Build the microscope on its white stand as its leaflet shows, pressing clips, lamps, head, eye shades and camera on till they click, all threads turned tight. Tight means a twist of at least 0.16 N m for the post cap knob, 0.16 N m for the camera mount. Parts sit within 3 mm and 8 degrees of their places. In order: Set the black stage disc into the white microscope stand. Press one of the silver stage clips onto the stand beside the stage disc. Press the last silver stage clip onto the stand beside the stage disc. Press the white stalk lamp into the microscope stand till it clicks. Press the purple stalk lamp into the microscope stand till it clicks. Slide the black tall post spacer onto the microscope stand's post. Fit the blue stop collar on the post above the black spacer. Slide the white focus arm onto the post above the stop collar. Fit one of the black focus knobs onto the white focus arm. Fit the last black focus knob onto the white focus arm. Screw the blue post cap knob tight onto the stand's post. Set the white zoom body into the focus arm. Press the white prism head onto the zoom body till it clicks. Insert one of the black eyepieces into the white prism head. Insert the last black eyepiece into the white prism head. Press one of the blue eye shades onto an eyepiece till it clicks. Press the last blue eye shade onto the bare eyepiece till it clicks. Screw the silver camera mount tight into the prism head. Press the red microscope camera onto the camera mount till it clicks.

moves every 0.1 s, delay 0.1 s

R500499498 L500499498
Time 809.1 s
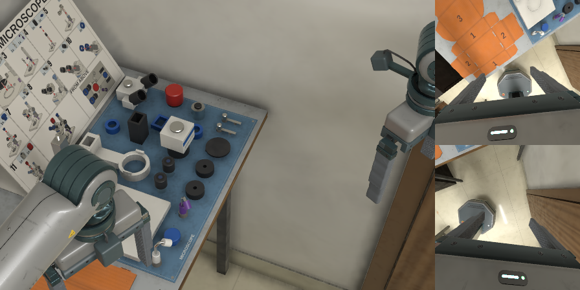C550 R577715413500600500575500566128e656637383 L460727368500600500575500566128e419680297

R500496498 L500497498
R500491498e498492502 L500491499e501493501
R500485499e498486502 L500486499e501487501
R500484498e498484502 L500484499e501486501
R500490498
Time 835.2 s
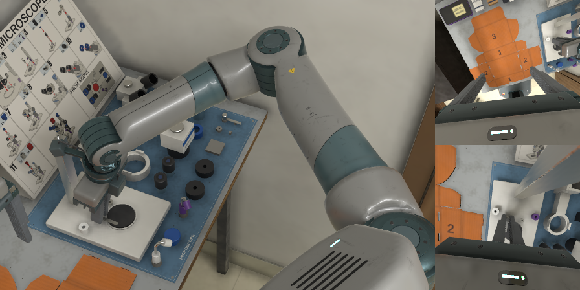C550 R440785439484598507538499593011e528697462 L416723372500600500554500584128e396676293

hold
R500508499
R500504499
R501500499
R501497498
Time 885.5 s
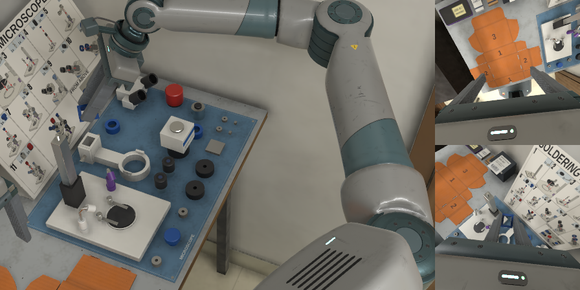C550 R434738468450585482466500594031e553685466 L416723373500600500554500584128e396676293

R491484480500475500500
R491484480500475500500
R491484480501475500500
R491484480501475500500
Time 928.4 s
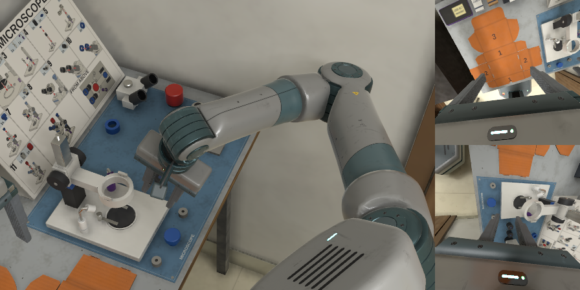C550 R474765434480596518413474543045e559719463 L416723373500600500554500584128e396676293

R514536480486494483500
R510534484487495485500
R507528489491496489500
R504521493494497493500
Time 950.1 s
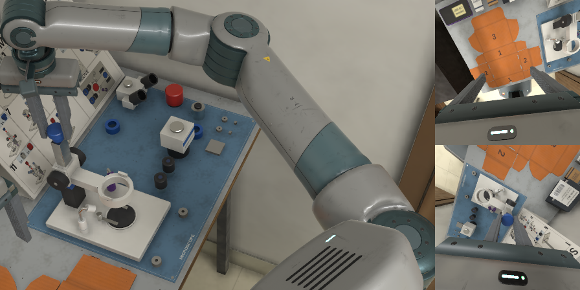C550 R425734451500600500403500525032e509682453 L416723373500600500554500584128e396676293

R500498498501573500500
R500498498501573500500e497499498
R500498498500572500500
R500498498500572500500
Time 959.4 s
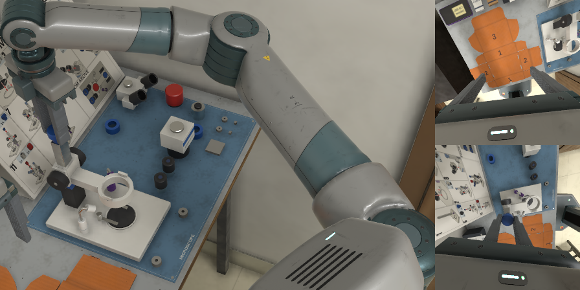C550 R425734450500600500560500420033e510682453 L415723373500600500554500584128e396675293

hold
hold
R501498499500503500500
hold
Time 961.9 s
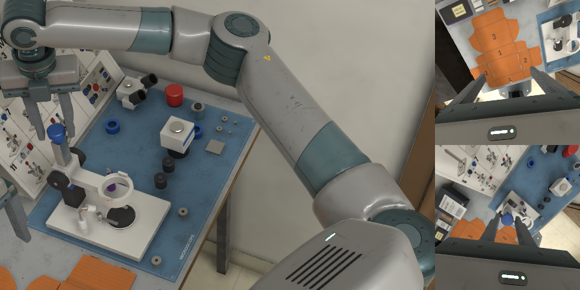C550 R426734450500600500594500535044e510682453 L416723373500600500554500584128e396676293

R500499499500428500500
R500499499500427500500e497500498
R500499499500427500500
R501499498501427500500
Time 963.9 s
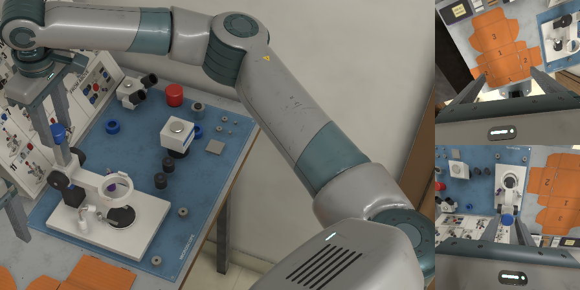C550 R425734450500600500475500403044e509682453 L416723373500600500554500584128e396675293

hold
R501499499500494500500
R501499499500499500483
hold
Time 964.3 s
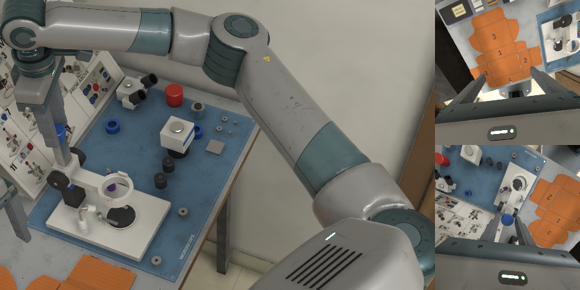C550 R425734450500600500490500401038e509683453 L416723373500600500554500584128e396675293

hold
R501498499500500500500
R501498499500512500500e496497498
R501498499500533500493
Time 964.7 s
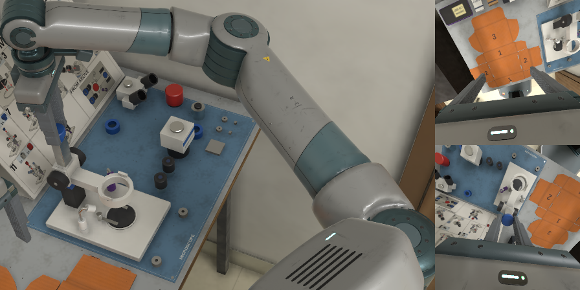C550 R425734450500600500487500401033e509682453 L415723373500600500554500584128e396675293

R501498499500553500504
R501498499500565500500
R501498499500569500500e497499498
R501498499500570500500
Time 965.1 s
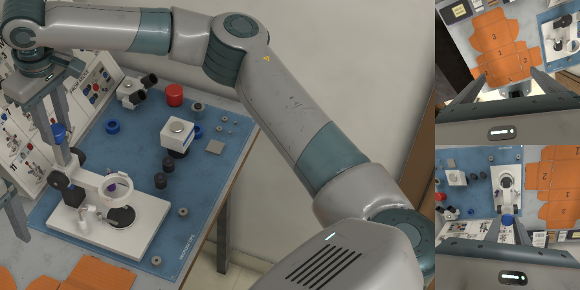C550 R425734450500600500430500429033e509682453 L415723373500600500554500584128e396675293

R501498499501570500500
R501498499501570500500
R501498499501570500500e497500498
R501498499501570500500
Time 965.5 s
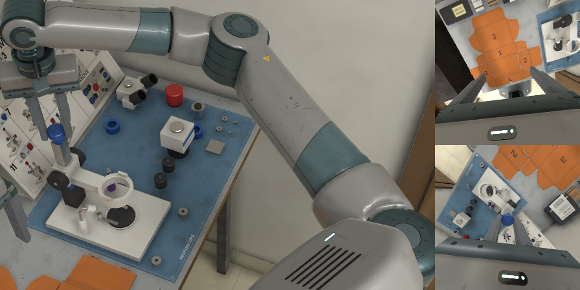C550 R425734450500600500400500501033e509682453 L415723373500600500554500584128e396675293

R501498499501570500500
R501498499501571500500e498499498
R501498499501571500500
R501498499501571500500
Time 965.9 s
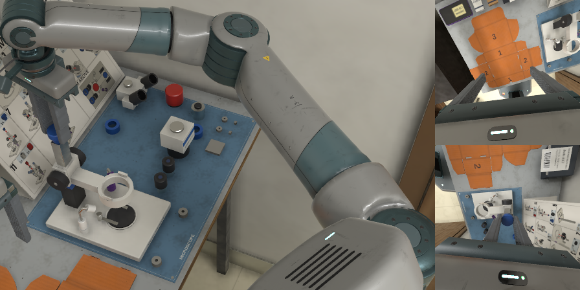C550 R425734450500600500431500572033e510682453 L415723373500600500554500584128e396675293

R501498499501570500500
R501498499501570500500e497499498
R501498499501570500500
R501498499501570500500
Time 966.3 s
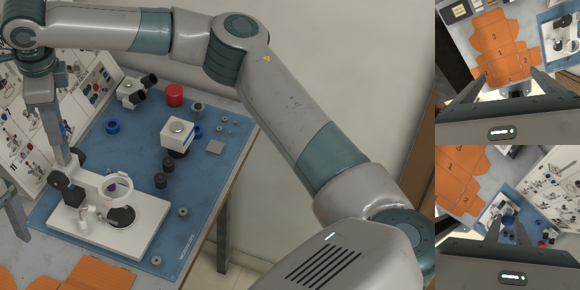C550 R425734450500600500504500600033e510682453 L415723373500600500554500584128e396675293

R501498499501570500500
R501498499501570500500e497499498
R501498498501571500500
R501498498500571500500
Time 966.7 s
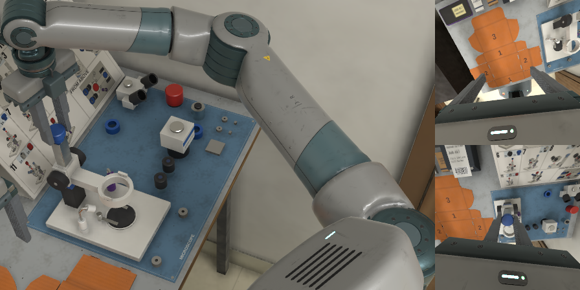C550 R425734451500600500574500567033e510682453 L415723373500600500554500584128e396675293

R501498498500559500500
R501498498500538500500
hold
R501498499
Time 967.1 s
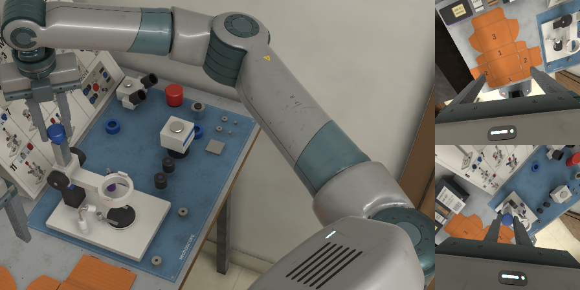C550 R425734450500600500597500523033e510683453 L416723373500600500554500584128e396675293

hold
hold
R501498499500502500516
hold
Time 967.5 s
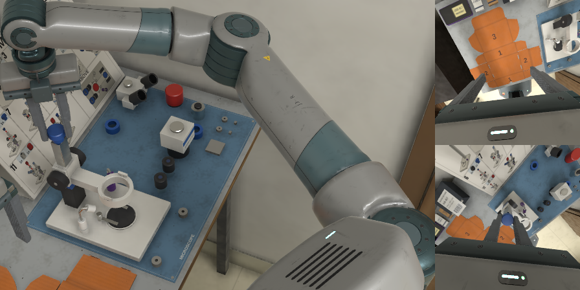C550 R425734450500600500598500522049e510683453 L415723373500600500554500584128e396675293

hold
hold
R500498499
R500495498
R501489498500498500500e496492497
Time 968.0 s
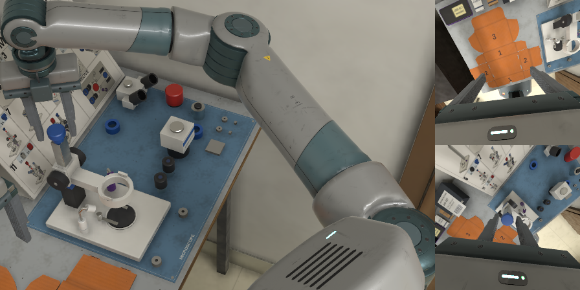C550 R425734451500600500598500521049e510682453 L415723373500600500554500584128e396675293

R504477500
R509468504501496500500
R523469515502491501500
R538480526503485502525
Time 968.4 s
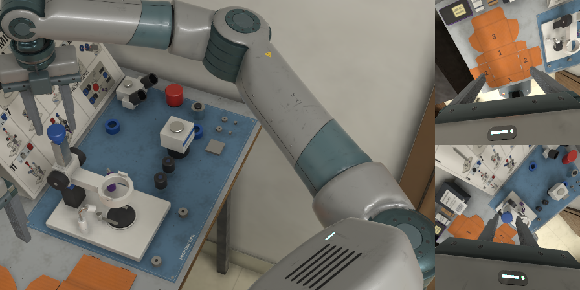C550 R427727451500600500597500524049e511677454 L415723373500600500554500584128e396675293

R550496535503480502500
R554509538503478502500
R554519538503477502500e559515521
R552525536503477503500e558515518
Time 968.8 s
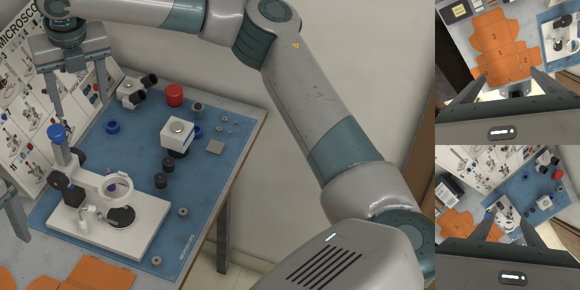C550 R442726463497600503590502544074e530680462 L416723373500600500554500584128e396675293

R550530534504476503500
R548535533504477502500
R546538532504477502500
R544541531503477502500
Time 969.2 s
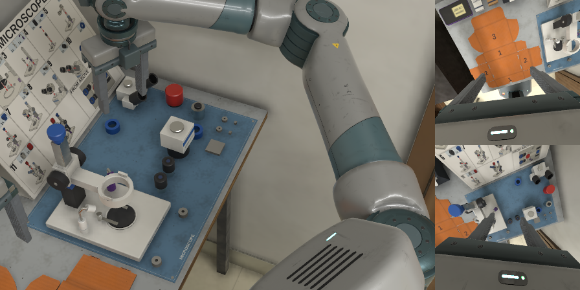C550 R458736475492599506574502567074e550686466 L416723373500600500554500584128e396676293

R542544529503477503500
R540547527504477503500
R534547522504478503500
R528545518504480502500e530515498
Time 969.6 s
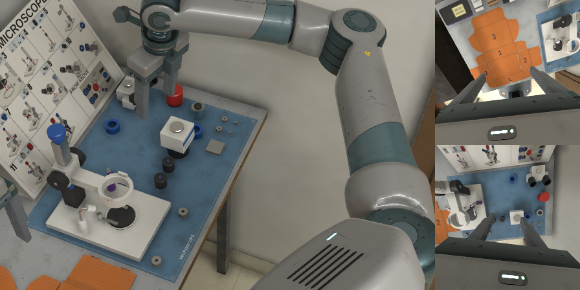C550 R472751485487599507554501584074e566693467 L416723373500600500554500584128e396676292

R519537511502486501500e520509498
R511527506e508506499
R504515502
R501506500501499500500
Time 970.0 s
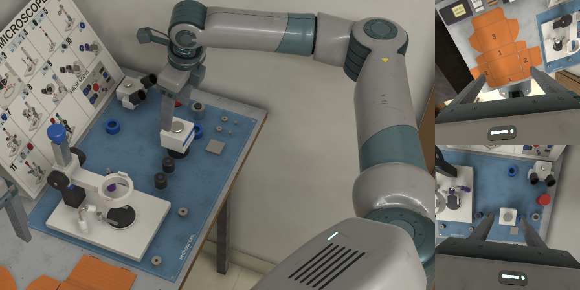C550 R478763489484599507541500591074e572696466 L416723373500600500554500584128e396676292

R501501499
hold
hold
hold
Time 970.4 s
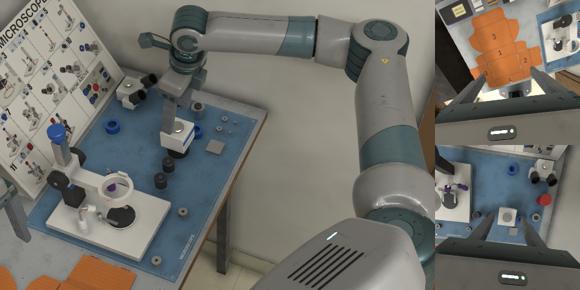C550 R478765489484599507540500592074e572696466 L416723373500600500554500584128e396676292

hold
hold
hold
R499498498
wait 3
R500505499
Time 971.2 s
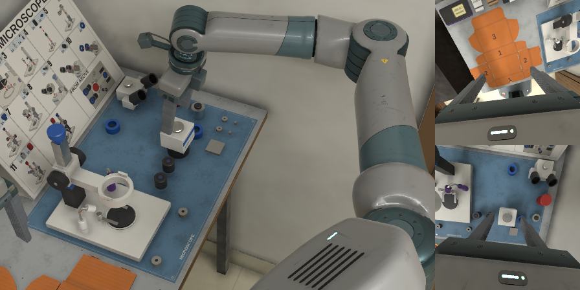C550 R478765489484599507540499592074e572696466 L416723373500600500554500584128e396676292

R500513499
R500526498
R500534498
R500533498
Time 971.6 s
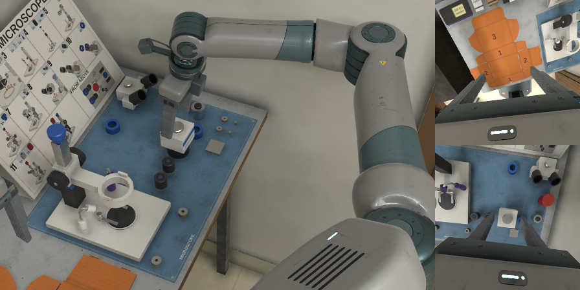C550 R477772489485599507540500592074e571699466 L416723373500600500554500584128e396676292

R500525499
R500514499
hold
hold
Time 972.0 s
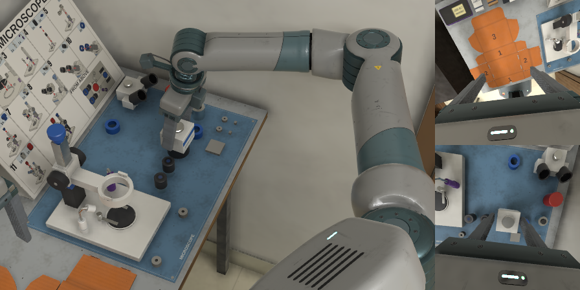C550 R477779489485599507540500592074e571701466 L416723373500600500554500584128e396676292

R500498499500500500460
R501498499500500500460
R500498498500500500460
R500498498500500500490
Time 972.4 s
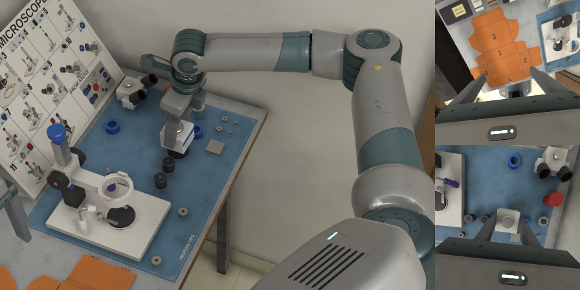C550 R477779489485599507540500591058e571701466 L416723373500600500554500584128e396676292

R500498498500500500490
R500498498500500500490
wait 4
R500493498
R499486498
R495473495
R489462490
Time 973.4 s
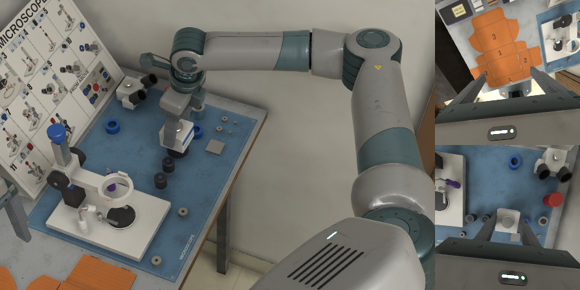C550 R477776489485599507540500592058e571700466 L415723373500600500554500584128e396676292

R481452481
R476448474e479485502
R473449466500499500500e476484502
R472452460e472482502
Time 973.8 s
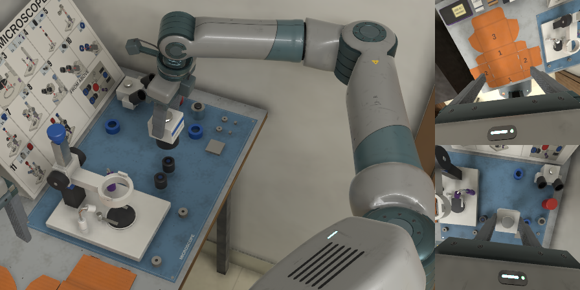C550 R470760482484599507540500592058e565696467 L415723373500600500554500584128e395675292

R474457454500499501500
R474460451500499501500
R476463448
R476467444500498500500
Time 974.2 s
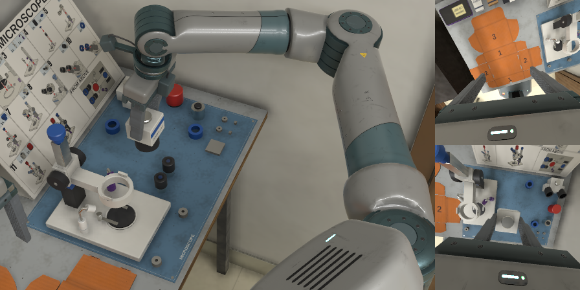C550 R461747467484598507539500592058e557691467 L416723373500600500554500584128e396676293

R476472442
R476478441
R478489445
R481499452e468497495
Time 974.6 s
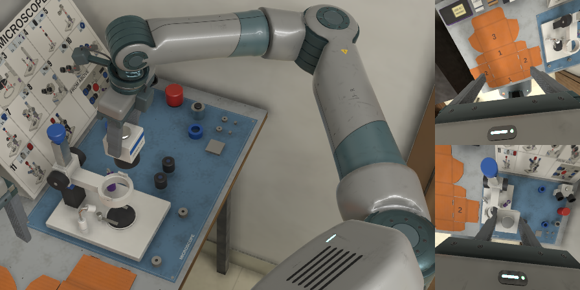C550 R453740448484598507538499593058e545688466 L415723373500600500554500584128e396676293

R487508467
R493511482
R498509492
R500504497500500501500
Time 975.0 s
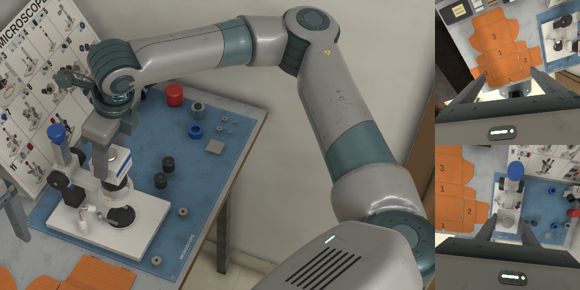C550 R450744440484598507538500593058e540689465 L415723373500600500554500584128e396676293

hold
hold
hold
hold
hold
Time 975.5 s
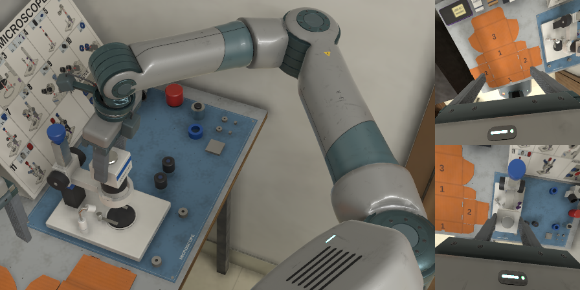C550 R450744440483598507538500593058e540689465 L416723373500600500554500584128e396676293

R501501499
R501504500
R501507500
R501508499
R501508498
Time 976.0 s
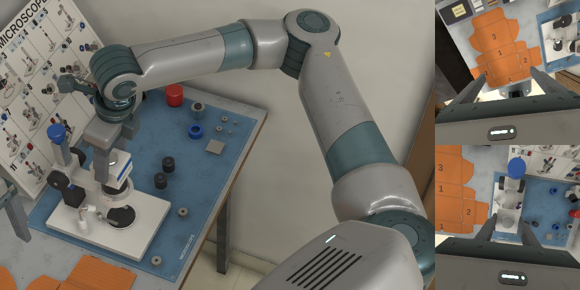C550 R450746441483598507538500593058e541690465 L416723373500600500554500584128e396676293

R500506498
R500503499
hold
hold
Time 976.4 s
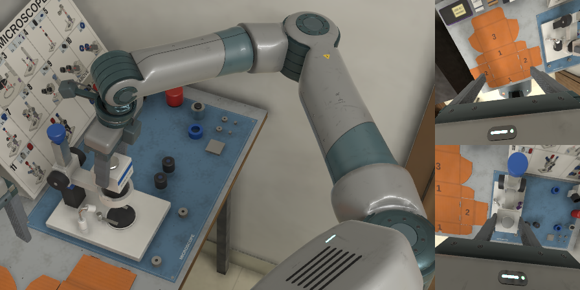C550 R450749440483598507538500593058e541691465 L416723373500600500554500584128e396676293

hold
R500502498
R500507498
R500512499
R500515499
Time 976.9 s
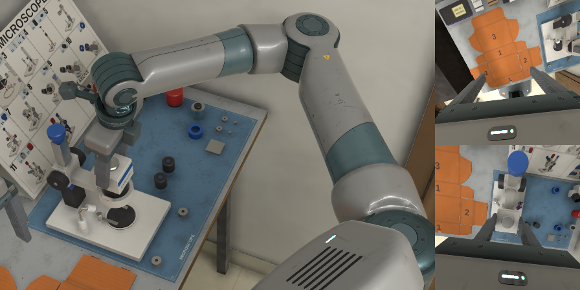C550 R450751440483598507538500593058e541693465 L416723373500600500554500584128e396676293

R500514499
R500511499
R500506499
hold
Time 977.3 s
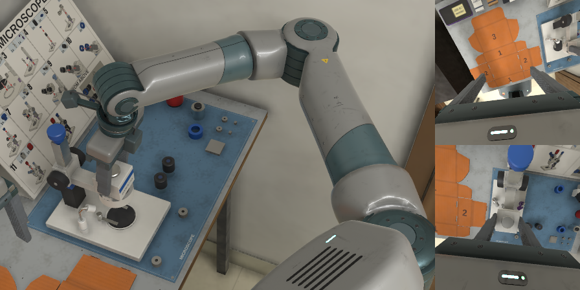C550 R450756441484598507538500593058e541695465 L416723373500600500554500584128e396676293

hold
hold
R500501499500500500514
hold
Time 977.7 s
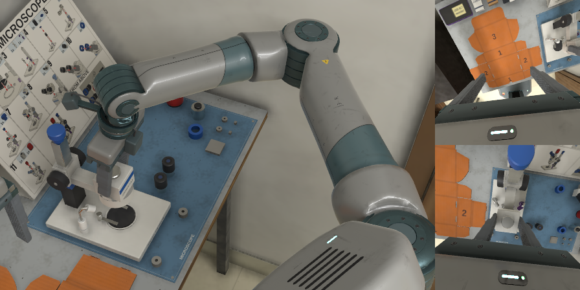C550 R450756441483598507538500593058e541695465 L416723373500600500554500584128e396676293

hold
R501499498
R501497498
R502492498
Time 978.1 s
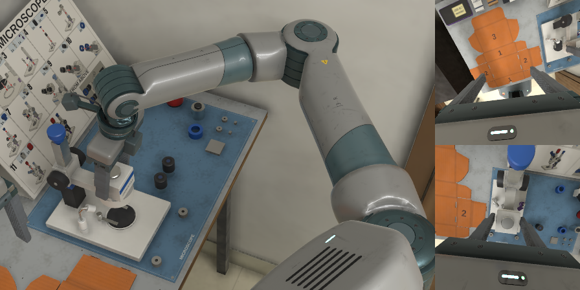C550 R450756441483598507538500593072e541695465 L416723373500600500554500584128e396676293

R503485498
R504474497
R506465501
R504462517501500501500
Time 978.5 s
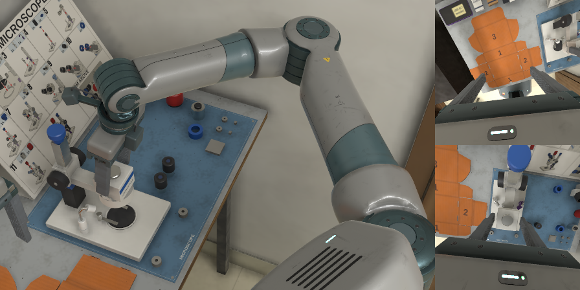C550 R451750440483598507538500593072e542693465 L416723373500600500554500584128e396676293

R502466536501500503500e514485502
R499477554502500505500
R496487564502500506500
R495496568503500506500
